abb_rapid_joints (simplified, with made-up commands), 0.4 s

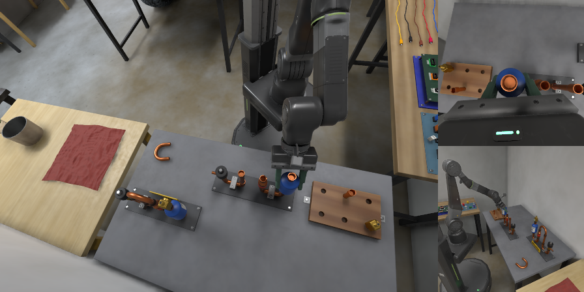R joints 35 18 105 -5 25 9, 412 -335 980, 41 -33 -85, -63 -77 0, 51. Torso joints 403. Base. Camera 487 -522 1592, -44 13 -89, 54 83 -14
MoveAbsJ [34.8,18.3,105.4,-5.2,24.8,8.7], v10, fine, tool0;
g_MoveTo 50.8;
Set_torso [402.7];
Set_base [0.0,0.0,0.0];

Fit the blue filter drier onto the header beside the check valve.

MoveAbsJ [35.3,18.5,105.4,-4.9,24.8,8.2], v10, fine, tool0;
g_MoveTo 40.9;
Set_base [0.2,0.0,0.0];
